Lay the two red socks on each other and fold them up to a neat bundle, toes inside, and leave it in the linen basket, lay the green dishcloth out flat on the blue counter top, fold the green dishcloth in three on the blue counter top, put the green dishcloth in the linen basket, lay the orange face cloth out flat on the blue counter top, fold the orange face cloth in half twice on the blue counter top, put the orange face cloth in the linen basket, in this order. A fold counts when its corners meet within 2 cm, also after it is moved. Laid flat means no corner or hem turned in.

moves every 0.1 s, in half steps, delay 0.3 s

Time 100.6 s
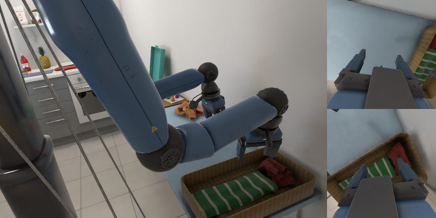C523 R561612395500595531600500500089e490557341 L541608444513599505535500406089e454558433

hold
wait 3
B500502500
B500507500
L500500500 B500514500
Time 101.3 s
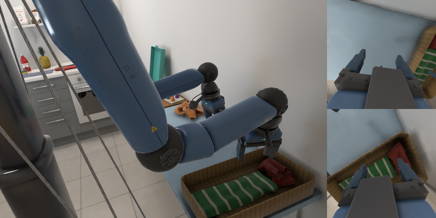C523 R561612395500595531600500500089e490558341 L541608444513599505534500406089e454558433

B500522500
L499500504500500500500 B500530501
L497500507 B500537501
B500542501
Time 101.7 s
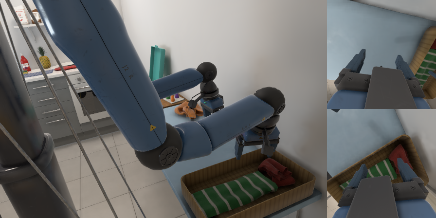C523 R560612400500595532600500500089e488558346 L540608448513599505534500406089e452558438

B500547501
B499551501
B499555501
B500557501
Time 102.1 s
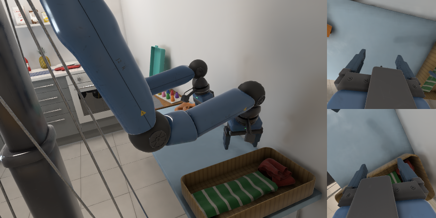C523 R553612418500595531600500500089e482558364 L533608467513599505535500406089e446558455

B500560501
B500560501
B500560501
B500559501
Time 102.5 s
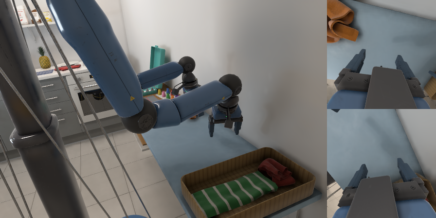C523 R544612442500595531600500500089e473558387 L524608491513599505535500406089e437558479

B500557501
B500554501
B500550501
B499545501
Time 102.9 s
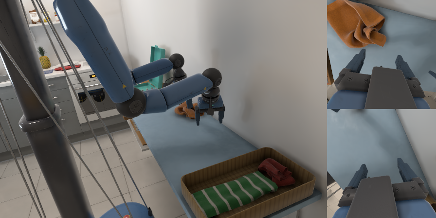C523 R535612468500595531600500501089e464558412 L514608516513599505535500406089e427558504

B499540501
B500534501
B500527500
B500520500
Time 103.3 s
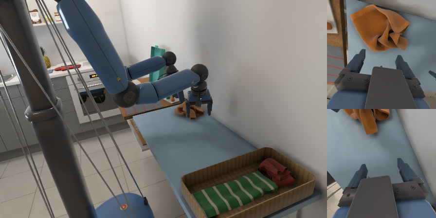C523 R527612488500595531600500501089e457558432 L506608536513599505536500407089e420558523

B500512500
B500505500
hold
hold
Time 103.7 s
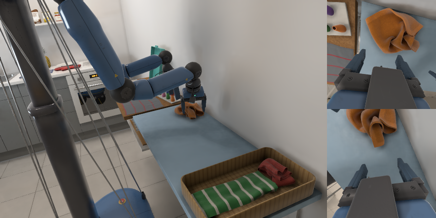C523 R524612497500595531600500501089e454558441 L503608545513599505536500407089e416558532

hold
hold
hold
R491504510504506485491 L486496498501508496500
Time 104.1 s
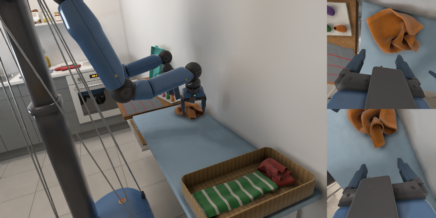C523 R524612496499595531600500501089e453558441 L503608544513599505536500407089e416558532

R483510517507512470471 L472490490502518489496
R472514525511518454500 L454482481505526483500
R465514532513524441460 L442478477504532477493
R464512530513526443460 L442480479502532477500
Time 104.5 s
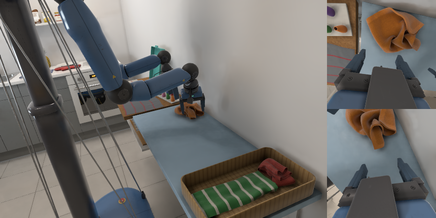C523 R522613499511594533599490496089e447559438 L500607544517598505529500404089e411559532

R468512530514524447467 L451482484501530482500
R477514530512522451469 L459486486501528484500
R484518529510520460500 L464488488501524484500
R496520527509516468500 L470490489500518486500
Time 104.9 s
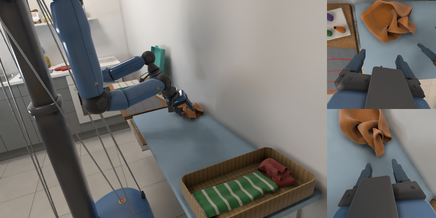C523 R515616505554577535584452476045e429561427 L488603539533594502506500400089e391561529

R512520522507508481500 L483494493499510494500
R525522516
R532522511
R534520509 L502500500500500500500
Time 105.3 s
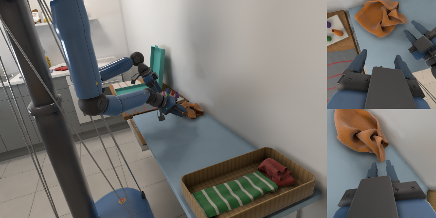C523 R514621511574559532567435464028e430561428 L482600537542591497492500400082e379560528

R532512507 L500500500500500500497
R527506504
R518502501 L498500500500500500497
R512502498500502500472 L500500500500500500497
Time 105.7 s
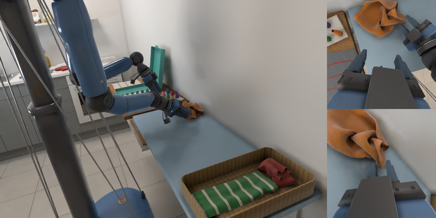C523 R521625513574559532567435464028e434561434 L482600537542591497492500400082e379560528

hold
hold
hold
hold
